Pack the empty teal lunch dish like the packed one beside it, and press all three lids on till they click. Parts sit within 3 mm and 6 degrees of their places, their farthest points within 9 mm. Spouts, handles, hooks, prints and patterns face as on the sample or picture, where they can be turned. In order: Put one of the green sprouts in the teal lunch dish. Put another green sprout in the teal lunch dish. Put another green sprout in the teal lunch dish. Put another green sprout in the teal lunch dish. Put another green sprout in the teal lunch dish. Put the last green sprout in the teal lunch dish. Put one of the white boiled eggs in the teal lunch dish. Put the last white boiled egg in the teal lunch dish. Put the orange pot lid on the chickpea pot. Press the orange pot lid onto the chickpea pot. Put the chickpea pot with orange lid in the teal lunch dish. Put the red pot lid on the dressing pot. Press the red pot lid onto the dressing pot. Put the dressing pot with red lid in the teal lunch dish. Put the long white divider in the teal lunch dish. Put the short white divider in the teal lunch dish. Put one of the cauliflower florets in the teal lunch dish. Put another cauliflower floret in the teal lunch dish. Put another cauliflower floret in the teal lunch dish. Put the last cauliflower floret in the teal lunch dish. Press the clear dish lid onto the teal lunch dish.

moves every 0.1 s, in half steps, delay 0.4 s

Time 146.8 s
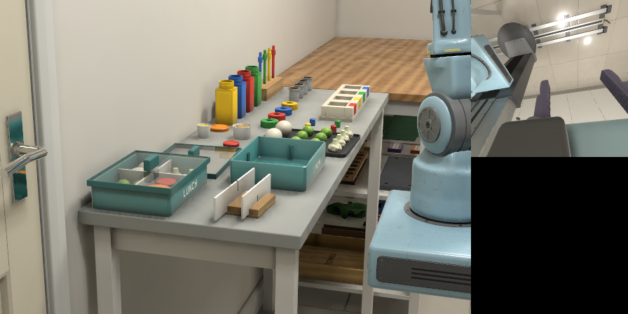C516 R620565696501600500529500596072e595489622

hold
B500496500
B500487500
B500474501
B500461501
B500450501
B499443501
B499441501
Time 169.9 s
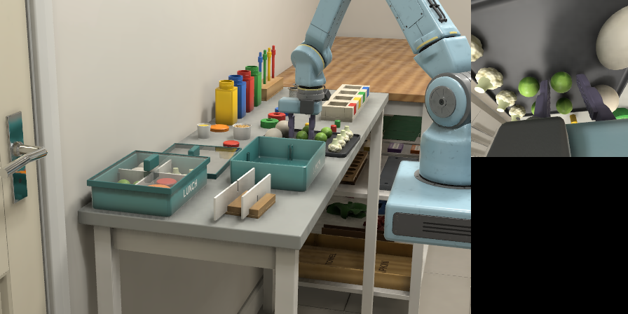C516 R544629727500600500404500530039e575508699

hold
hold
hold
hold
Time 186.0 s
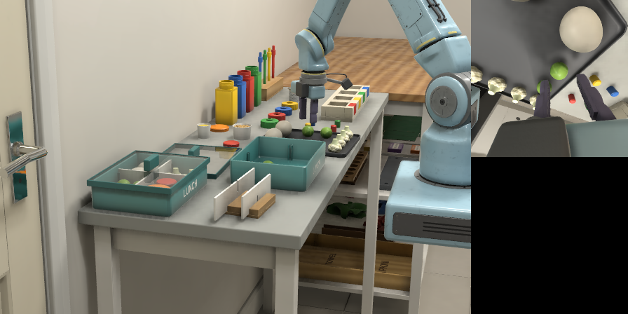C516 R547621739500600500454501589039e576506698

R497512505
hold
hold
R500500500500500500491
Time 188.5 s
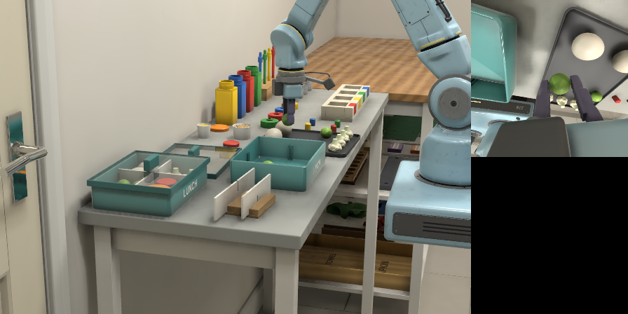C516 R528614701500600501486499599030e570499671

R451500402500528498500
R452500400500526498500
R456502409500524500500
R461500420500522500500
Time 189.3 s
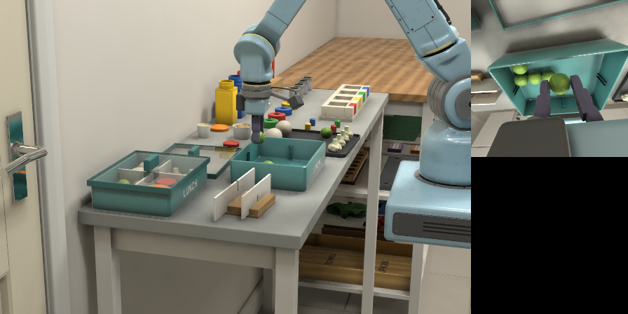C516 R507614658500600501526499597030e560502645

hold
hold
hold
R500508502
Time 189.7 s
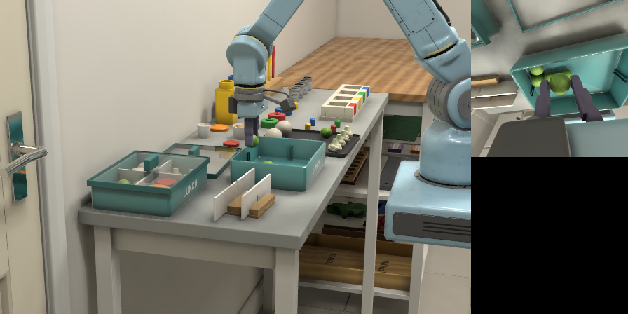C516 R505614655500600500530500596030e559503643

R500520502
R500540502
R500554500
R500556500
R500546500
R499528494
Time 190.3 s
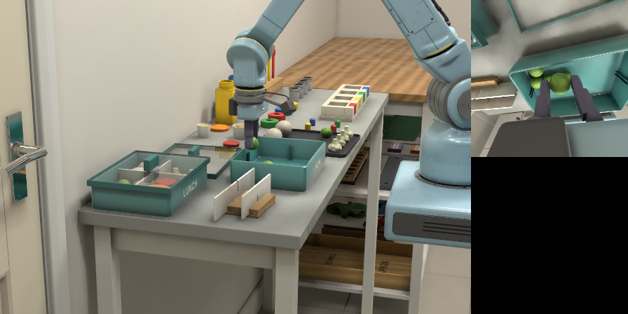C516 R505619655500600500529500596030e556505643

R497512486
R497502484
R496500489
R497500495
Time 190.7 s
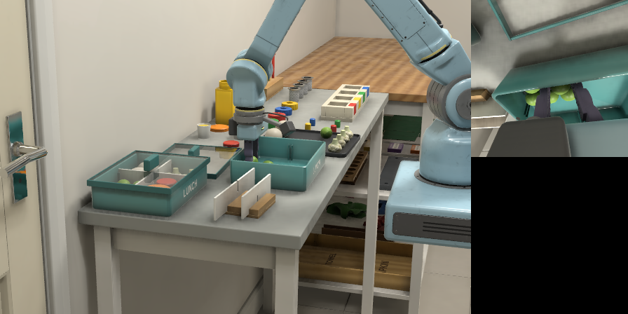C516 R505628655500600500529500596030e549510644

R500500498500500500506
hold
R500500500
hold
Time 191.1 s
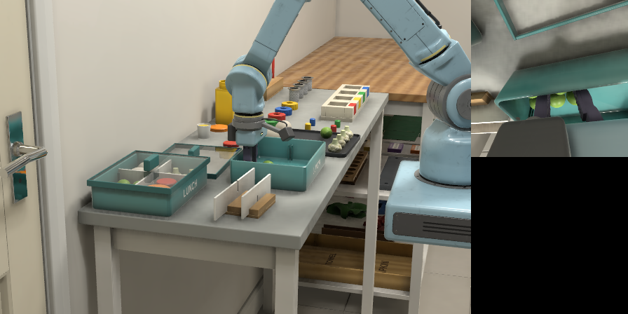C516 R504629652500600500529500596030e549510642

hold
hold
R500488500
R500474500
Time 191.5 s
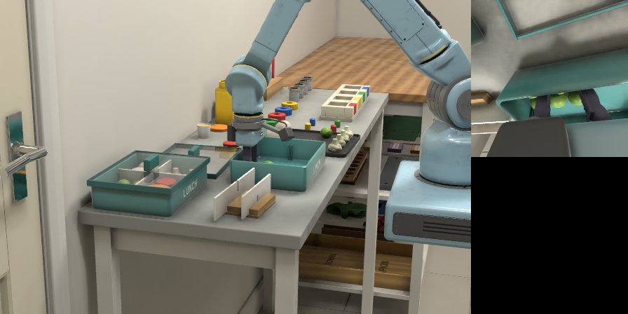C516 R504629652500600500529500596036e549510642

R503452504
R509442512500498500500
R523452534500492500500
R539474559500486500503
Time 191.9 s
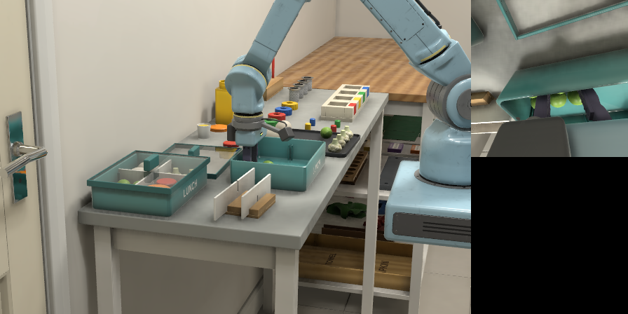C516 R504627652500600500529500596036e551509642

R549490578500480500500
R558496590500476500500
R563500593500474500500
R560502592500474500500
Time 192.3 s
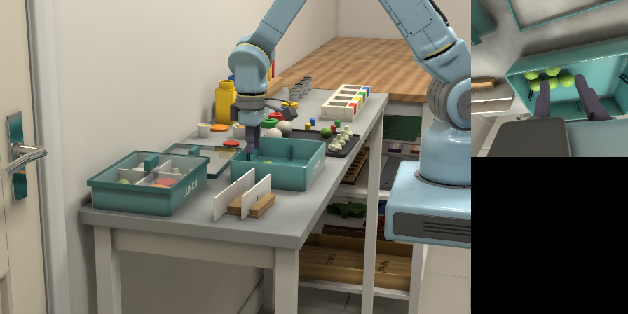C516 R509617659500600500524500597038e559502647

R561500594500474500500
R560500592500474500500
R562500591500474502500
R560500592502474502500
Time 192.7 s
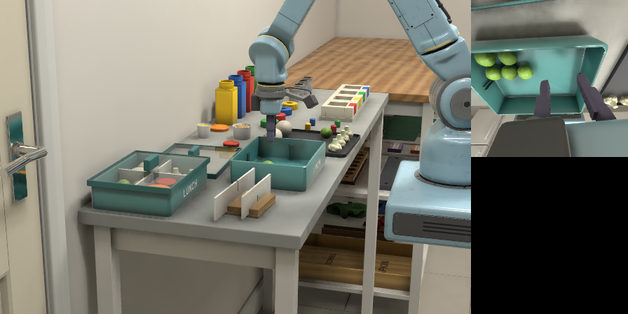C516 R521616677500600500508500600039e566499660

R561500594502474500500
R561500594500474500500
R561500595500474500500e529504551
R560500592500474500500
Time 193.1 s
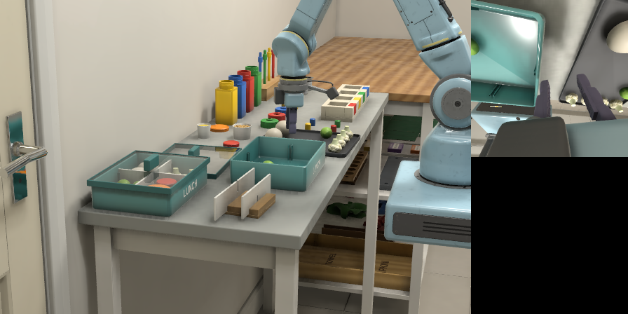C516 R536616700499600500485500599039e573498673

R557500586500476500500
R554502583500478500500
R539506561502482500500
R524510538502488500500
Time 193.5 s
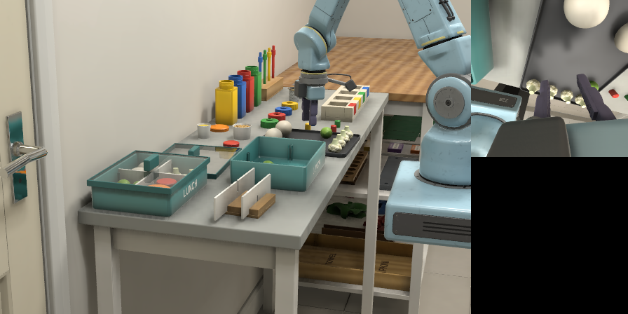C516 R548616718500600500469500595039e580498684

R512512518
R503512505
R498512498
R500512498
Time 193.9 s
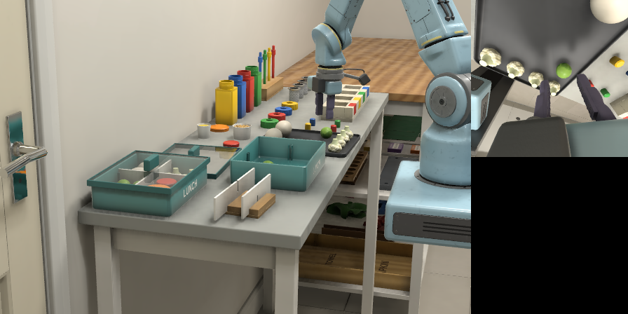C516 R558617733500600500455500589039e585500693

R500510500
R500508500
hold
hold
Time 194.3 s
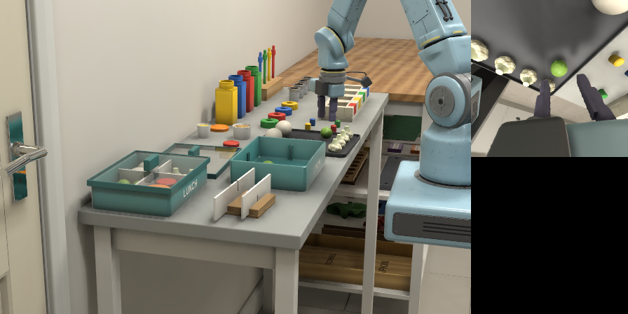C516 R559620734500600500453500589039e584502695

hold
R498508500
R498520500498500500500
R500534500
